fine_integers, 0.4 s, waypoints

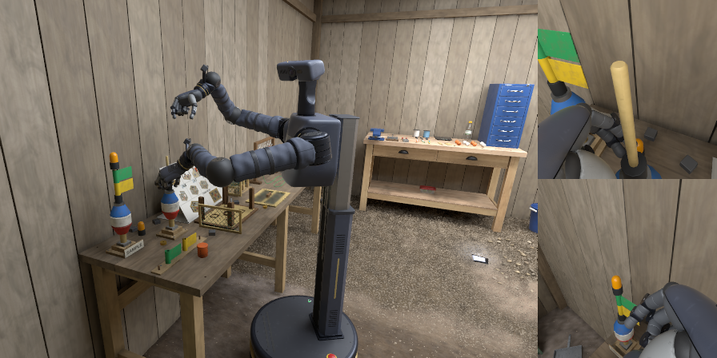R 539 -55 1295, 5 64 -77, 100 -8 0, 33, tips 15 14 124, 15 79 125, 7 44 74, -10 40 66, -21 39 60. L 618 -89 995, 12 -48 -87, -97 -25 0, 38, tips 15 -20 125, 24 -73 125, 6 -73 125, -10 -41 65, -21 -39 60. Base. Camera 376 1264 1428, -14 -95 -29, -99 14 2
53921,-5510,129535,-19017,-17445,-6891,3293,1488,1359,12412,1525,7925,12540,650,4379,7418,-970,4008,6623,-2113,3884,5966,61776,-8880,99528,21836,-16911,5814,3832,1497,-1994,12479,2392,-7327,12530,646,-7325,12522,-957,-4067,6464,-2106,-3875,5969,0,0,0

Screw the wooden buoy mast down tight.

53937,-5566,129521,-19016,-17438,-6895,3289,1428,1417,12411,1527,7944,12542,652,4389,7398,-974,4014,6593,-2090,3877,5970,61684,-9041,99595,26473,-10878,7082,3879,1504,-2003,12481,2407,-7346,12586,644,-7319,12525,-963,-4084,6487,-2072,-3868,5966,0,0,0
